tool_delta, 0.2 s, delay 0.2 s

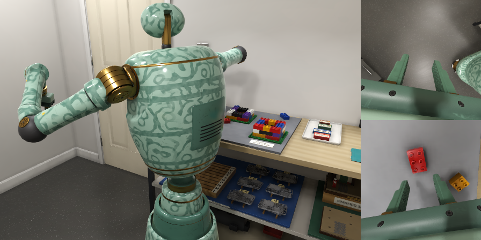R 165 495 1718, 1 100 -1, 56 0 83, 45. L -617 404 1136, -18 97 18, 98 17 7, 45. Base. Camera 571, 0 35 94, 100 1 0

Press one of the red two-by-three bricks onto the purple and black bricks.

R528502515499501501500 L500500500500500500500
